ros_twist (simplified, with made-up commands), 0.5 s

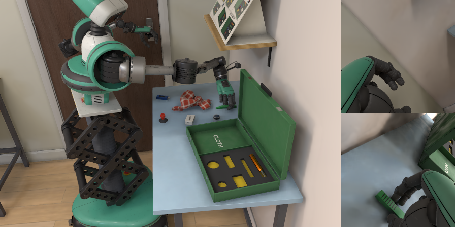R 594 -200 14, -1 -1 -100, -13 -99 2, 21, tips 15 31 123, 23 66 125, 7 68 125, -9 40 65, -21 39 59. L 418 389 192, 37 -10 -92, -89 24 -38, 36, tips 15 -22 124, 24 -73 125, 6 -72 125, -10 -40 66, -21 -39 60. Base. Camera -142 -1345 855, 29 79 -54, 92 -39 -7

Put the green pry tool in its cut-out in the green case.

right_twist: {linear: {x: -0.001, y: 0.000, z: 0.003}, angular: {x: 0.00, y: 0.00, z: 0.00}}
right_gripper: {position: 0.033}
right_thumb: {thumb_x: -0.001, thumb_y: -0.009, thumb_z: 0.002}
right_index: {index_x: 0.000, index_y: 0.000, index_z: 0.000}
right_middle: {middle_x: 0.000, middle_y: 0.000, middle_z: 0.000}
right_ring: {ring_x: 0.000, ring_y: 0.000, ring_z: 0.000}
right_little: {little_x: 0.000, little_y: 0.000, little_z: 0.000}
left_twist: {linear: {x: 0.000, y: 0.000, z: 0.000}, angular: {x: 0.00, y: 0.00, z: 0.00}}
left_gripper: {position: 0.036}
left_thumb: {thumb_x: 0.000, thumb_y: 0.000, thumb_z: 0.000}
left_index: {index_x: 0.000, index_y: 0.000, index_z: 0.000}
left_middle: {middle_x: 0.000, middle_y: 0.000, middle_z: 0.000}
left_ring: {ring_x: 0.000, ring_y: 0.000, ring_z: 0.000}
left_little: {little_x: 0.000, little_y: 0.000, little_z: 0.000}
cmd_vel: {linear: {x: 0.000, y: 0.000}, angular: {z: 0.000}}
